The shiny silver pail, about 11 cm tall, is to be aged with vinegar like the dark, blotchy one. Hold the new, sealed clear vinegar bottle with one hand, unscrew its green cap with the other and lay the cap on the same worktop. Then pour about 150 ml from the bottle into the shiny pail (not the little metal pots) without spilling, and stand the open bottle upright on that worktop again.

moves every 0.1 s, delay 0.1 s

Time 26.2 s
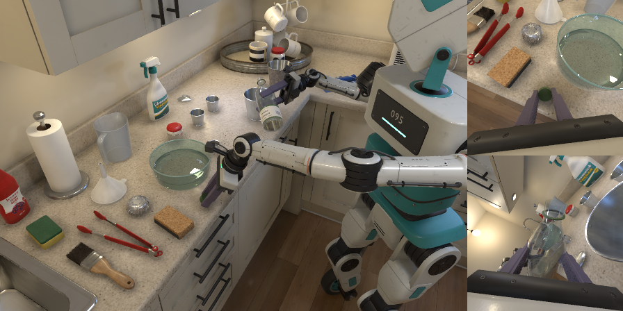C537 R523660545418511443491595531074e650668565 L474694449451587509499489599033e569624402

R500501500
hold
hold
R500498500499500500500 L500500500500500500515
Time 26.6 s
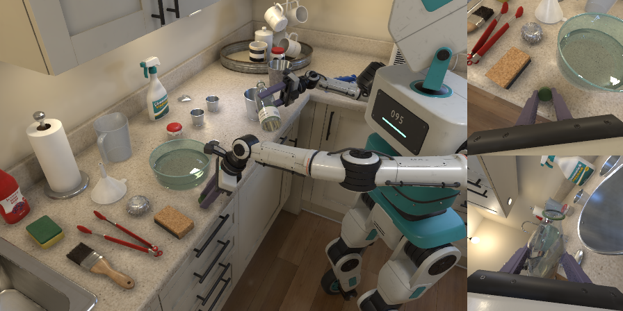C537 R522663546417512446497597526074e650667565 L473695449451587510499488599033e569625403

hold
hold
hold
hold
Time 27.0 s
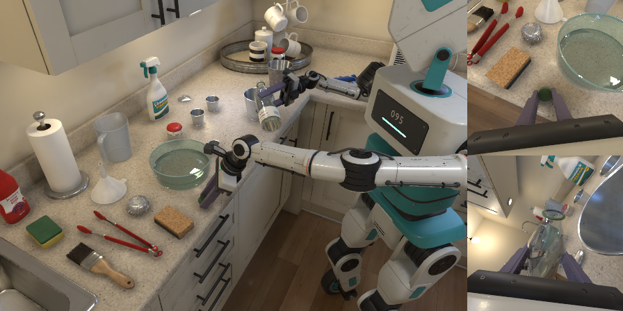C537 R522662546417512446497597526074e650667565 L473695449451587510499489599033e569625403

L500500499
L502497499500500500508
L508485497
L515473497
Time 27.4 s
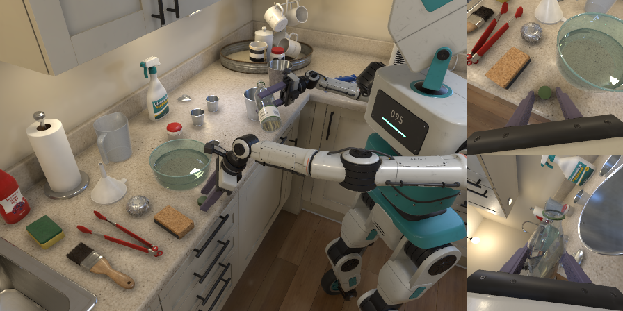C537 R522662546417512446497597526074e650667565 L474695449451587509499489599056e569625403

L519466496
L520464496
L519466497
L517471497
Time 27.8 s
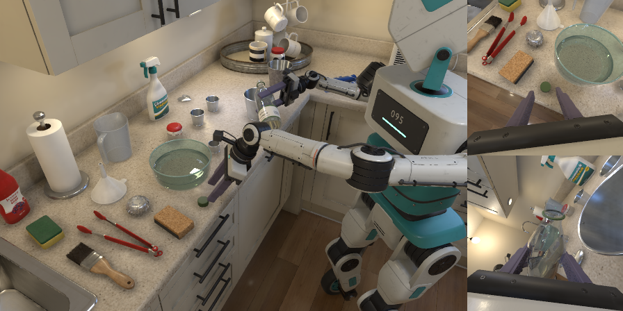C537 R522662546417512446497597526074e650667565 L481682448450586509499489599056e570614391

L510483498
hold
hold
L501500501
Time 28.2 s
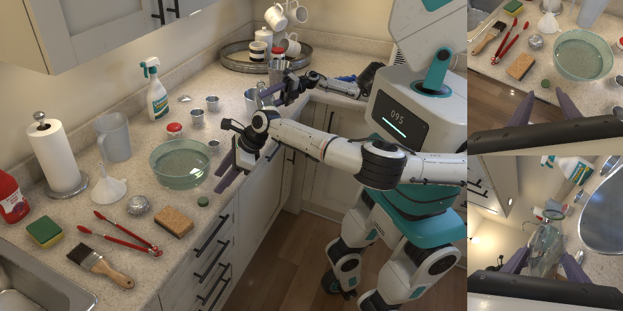C537 R522662546417512446497597526074e650667565 L485674447450586509499489599056e571608387

hold
R500499499498500500500
R500499499492500499500
R500498499486500498500
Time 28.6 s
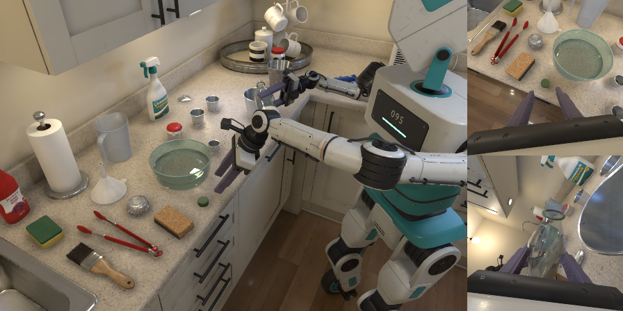C537 R522662546417511446497597525074e650667565 L486674447451587509499489599056e571608387

R500498499483500498500
R500497500484500498500
R501495501488500498500
R501494501492500499500
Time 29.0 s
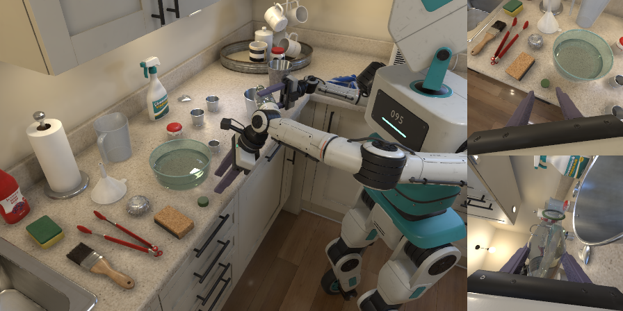C537 R522662545417502444499600506074e649671562 L486674447451587509499489599056e571608387

R500496501495500499500
R500498500
R500498500499500500500
hold
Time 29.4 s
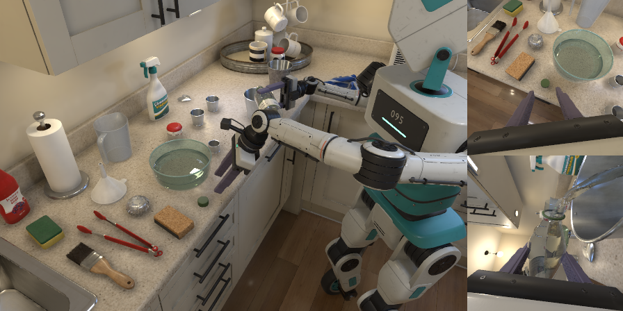C537 R522660546417498444501600495074e649672561 L485674447451587509499489599056e571608387

R500498500
R500498500499500500500
hold
R500498500499500500500
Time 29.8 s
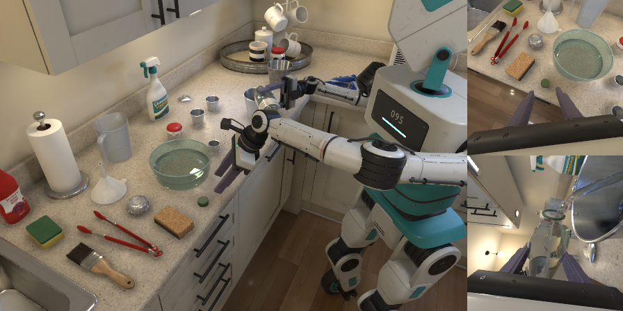C537 R522660546417497444501600494074e649672561 L486674447451587509499489599056e571608387

R500498500499500500500
R500498500498500500500
hold
R500499500
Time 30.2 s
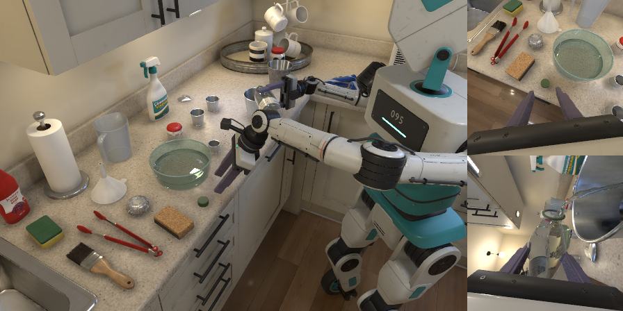C537 R522659546417496444501600492074e649672561 L486674447451587509499489599056e571608387

R500499500499500500500
R500498500
R500498500499500500500
hold
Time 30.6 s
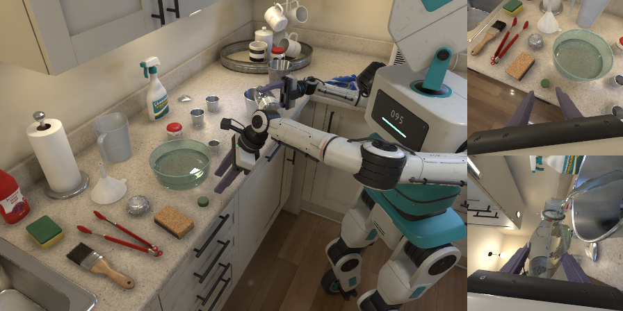C537 R522659546417496444501600491074e649672561 L486674447451587509499489599056e571608387

R500499500499500500500
R500498500
R500498500499500499500
R500498500499500499500
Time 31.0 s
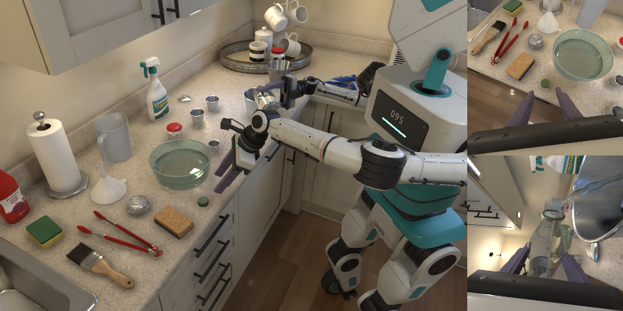C537 R522658546417495444501599490074e649672561 L486674447451587509499489599056e571608387

R501499500499500500500
R500498500498500500500
hold
R500500500501500500500
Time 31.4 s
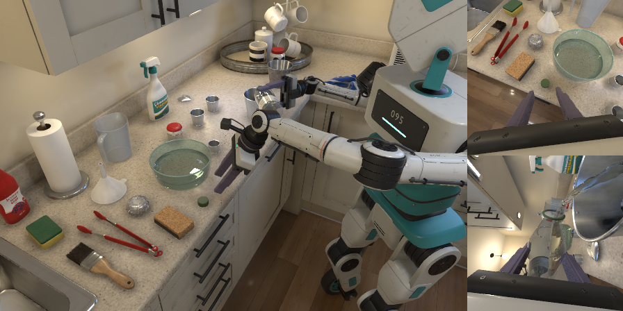C537 R522658546417495445502599488074e649672561 L486674447451587509499489599056e571608387

R501508499508500501500
R501513497515500502500
R500510497519500503500
R500504499519500503500
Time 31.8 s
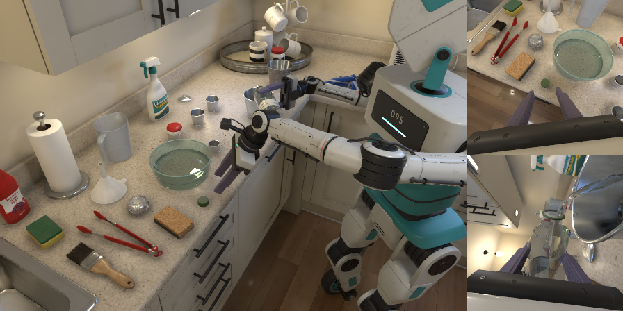C537 R522661546417500444500600499074e649671562 L486674447451587509499489599056e571608387

R500502501518500502500
R500501502516500502500
R500500502509500501500
hold
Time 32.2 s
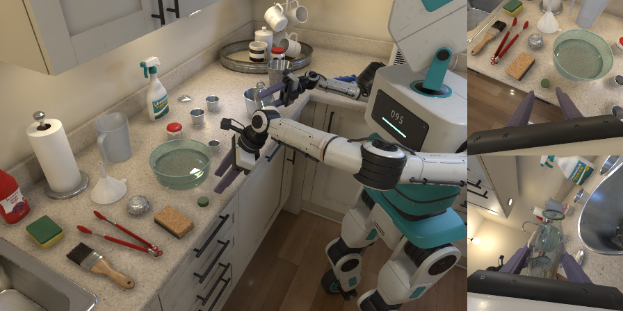C537 R522662546417511446497597525074e650667565 L486674447451587510499489599056e571608387

R500499500500500500500
hold
hold
hold
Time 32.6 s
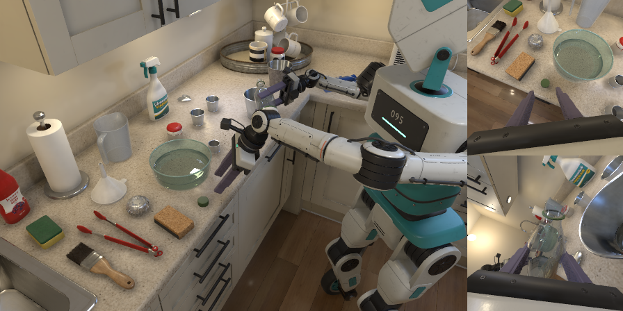C537 R522662546417514446496595530074e650666566 L486674447451587509499489599056e571608387

hold
hold
hold
hold
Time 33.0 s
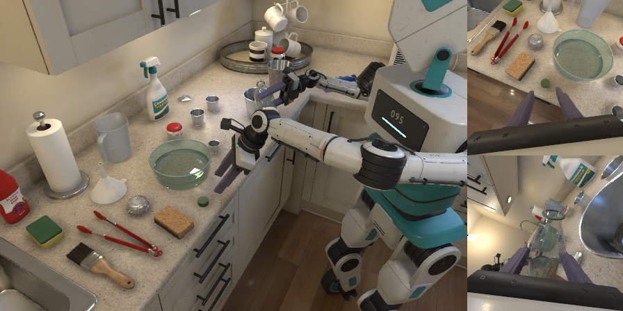C537 R522662546417514446496595530074e650666566 L486674447451587510499489599056e571608387

hold
hold
hold
hold
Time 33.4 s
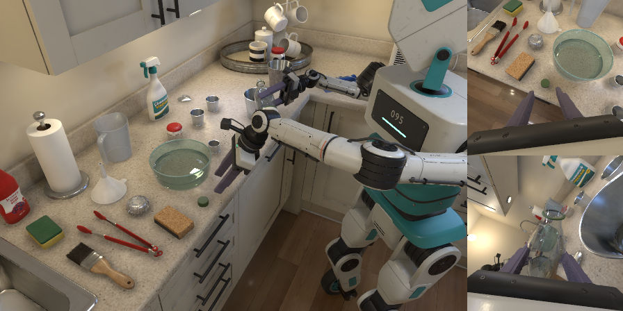C537 R522662546417514446496595530074e650666566 L486674447451587509499489599056e571608387

hold
hold
hold
hold
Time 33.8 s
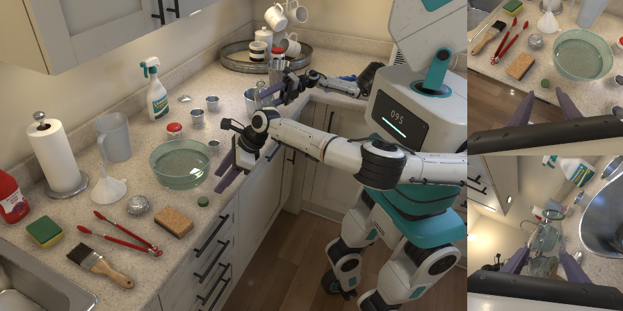C537 R522662546417514446496595530074e650666566 L486674447451587510499489599056e571608387

hold
hold
hold
hold
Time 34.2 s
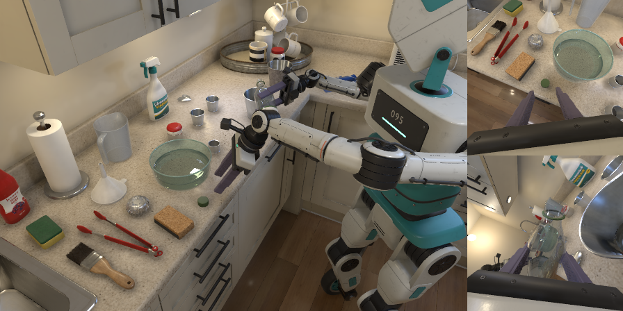C537 R522662546417514446496595530074e650666566 L486674447451587509499489599056e571608387

hold
hold
hold
hold
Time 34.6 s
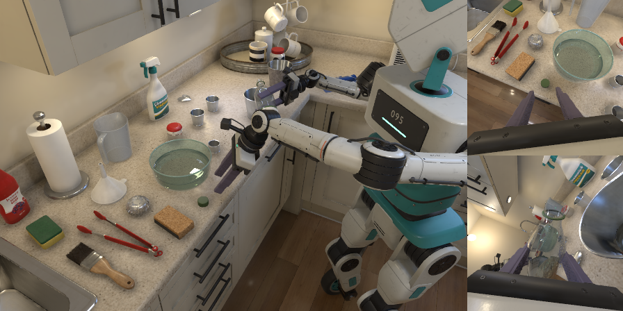C537 R522662546417514446496595530074e650666566 L486674447451587510499489599056e571608387

hold
hold
hold
hold
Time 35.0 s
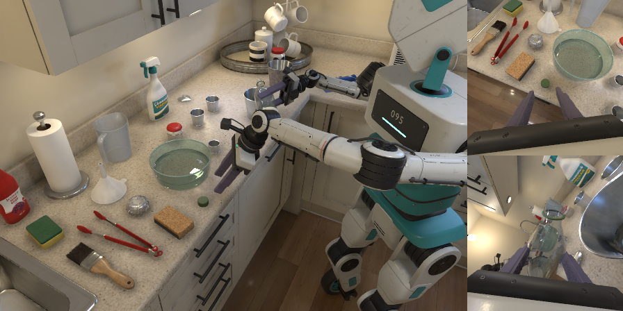C537 R522662546417514446496595530074e650666566 L486674447451587510499489599056e571608387

hold
hold
hold
hold
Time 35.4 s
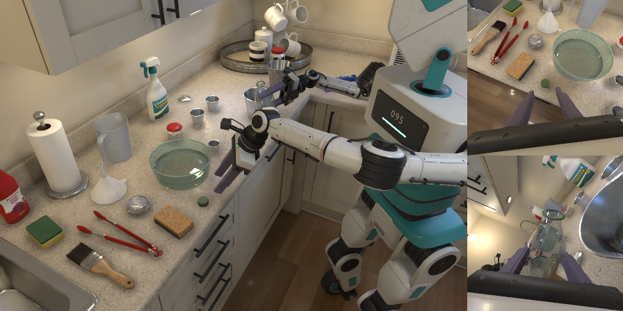C537 R522662546417514446496595530074e650666566 L486674447451587509499489599056e571608387

hold
hold
hold
hold
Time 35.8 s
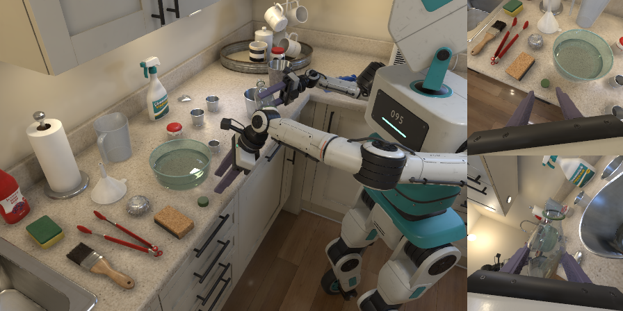C537 R522662546417514446496595530074e650666566 L486674447451587510499489599056e571608387

hold
hold
R500489499504498502500
R499477499509495505500
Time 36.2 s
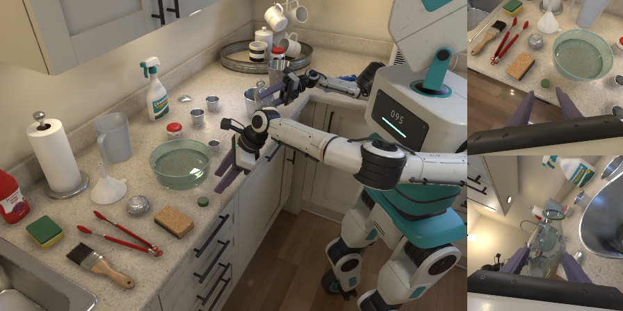C537 R522662546417514446496595530074e650666566 L486674447451587509499489599056e571608387

R498470499512494506500
R497468498513493507500e482495514
R494467497514493508500e475499514
R489467498514493508500e471495517
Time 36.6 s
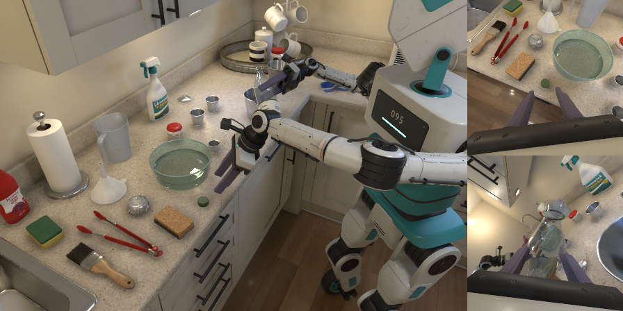C537 R521651545421517442485588546074e645663571 L486674447451587510499489599056e571608387

R482472497514493508500
R476478496514493508500
R470487495514493507500
R467493495514493507500
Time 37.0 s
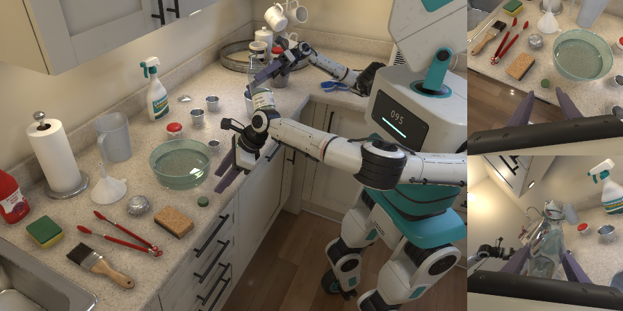C537 R514639544425522437470573562074e631658580 L486674447451587509499489599056e571608387

R466497495514493508500
R466500496514493508500 L500500500
R466501496515493507500
R466502496515493507500
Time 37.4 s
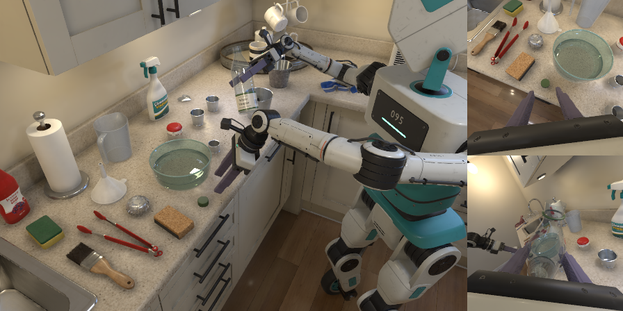C537 R499637542430528434455553571074e614650586 L485674447451586509499489599056e571608387

R467506495514493508500
R469512496514494508500
R474520497515494508500
R480528498515493507500
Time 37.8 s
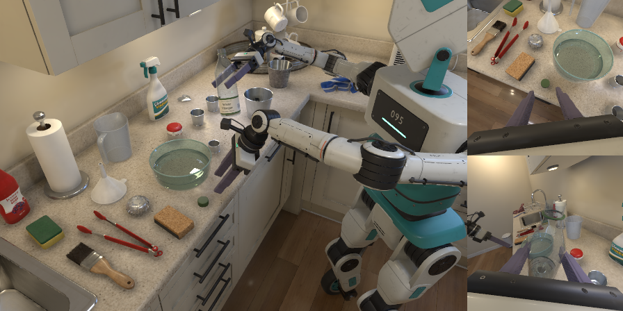C537 R484640540434535434442530575074e601639588 L485674447451587509499489599056e571608387

R488534499515493507500e490487500
R495537500514493507500e496493500
R499541500510495505500e500499500
R500542501506497503500
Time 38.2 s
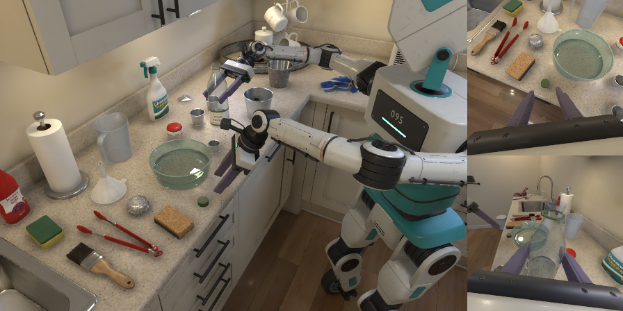C537 R478654539436543436431506572074e596633588 L485674447451587509499489599056e571608387

R500532501
R500519501
R501508500
hold
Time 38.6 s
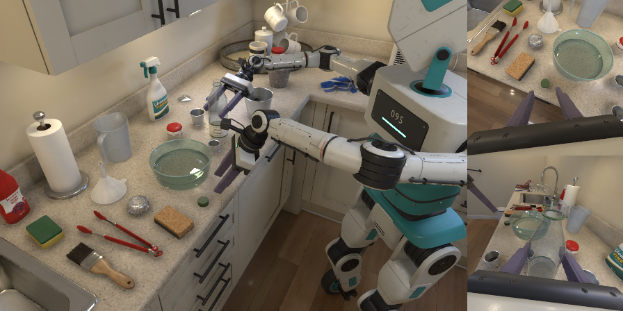C537 R478668540437545436429500571074e596635588 L485674447451587509499489599056e571608387

hold
hold
R500500500501500500536
hold
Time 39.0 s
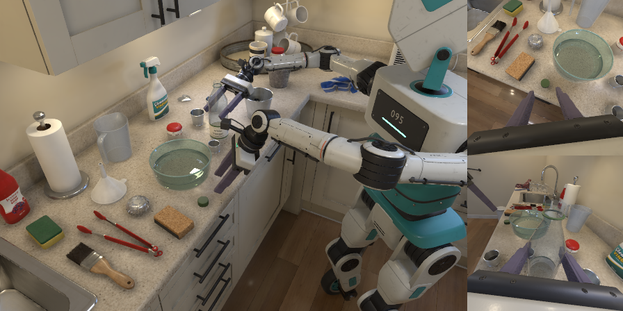C537 R478669539437545437429500571074e596635588 L485674447451587510499489599056e571608387

hold
hold
hold
hold
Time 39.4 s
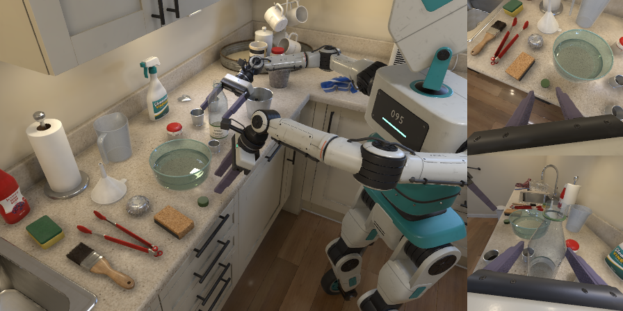C537 R478669540437545437429500571110e596635588 L486674447451587510499489599056e571608387

R504496503500500500518
R511489510
R517482517
R520478521
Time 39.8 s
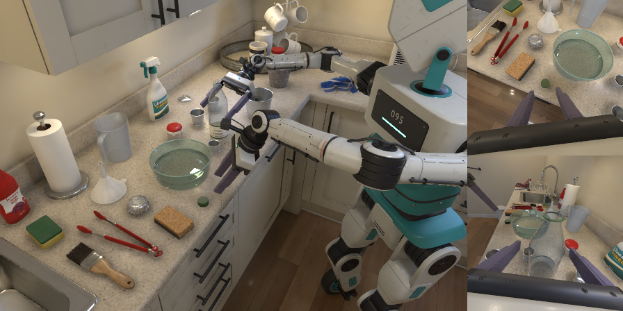C537 R480666541437545437429500571128e598637588 L485674447451587510499489599056e571608387

R522477522
R523476522
R521477521
R519480519
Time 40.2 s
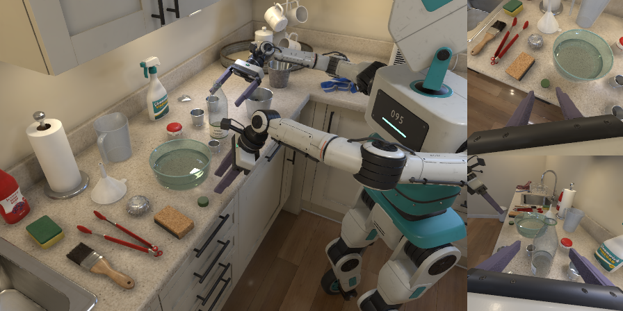C537 R489658550436545437430499571128e606643588 L485674447451587510499488599056e571608387

R513486513
R506493506
hold
hold
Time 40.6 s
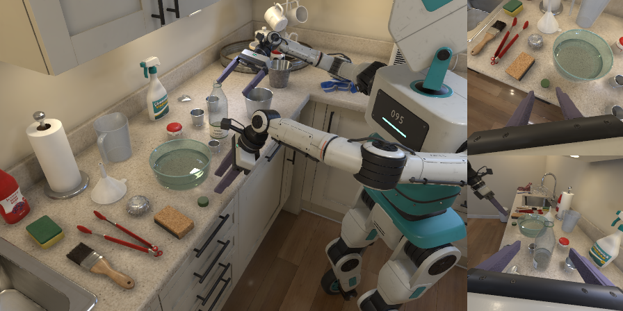C537 R496650557437545437430500571128e608645587 L486674447451587510499488599056e571608387

hold
hold
hold
hold
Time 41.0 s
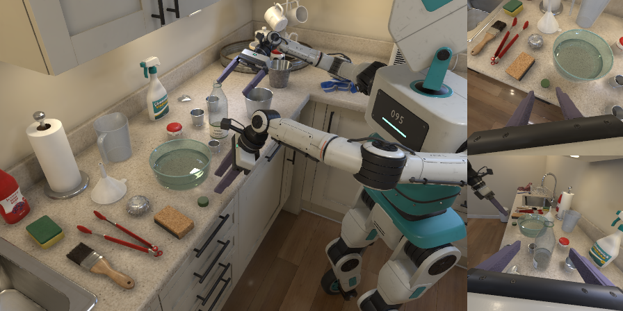C537 R496650557437545437429500571128e608645587 L486674447451587510499489599056e571608387

hold
hold
hold
hold
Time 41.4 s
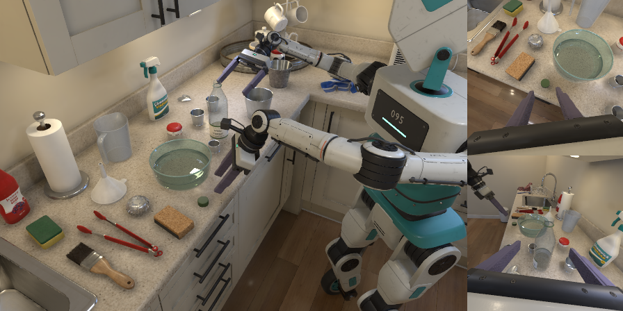C537 R496650557437545437429500571128e608645587 L485674447451587510499489599056e571608387

hold
hold
hold
hold
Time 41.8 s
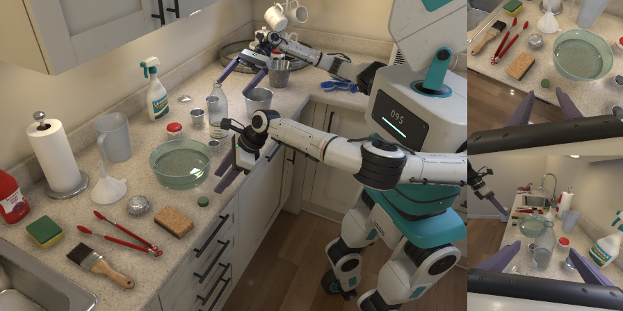C537 R496650557437545437429500571128e608645587 L486674447451587510499489599056e571608387

hold
hold
hold
hold
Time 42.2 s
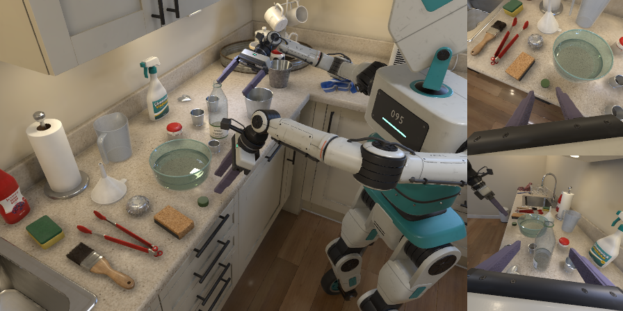C537 R496650557437545437429500571128e608645587 L486674447451587510499489599056e571608387

done
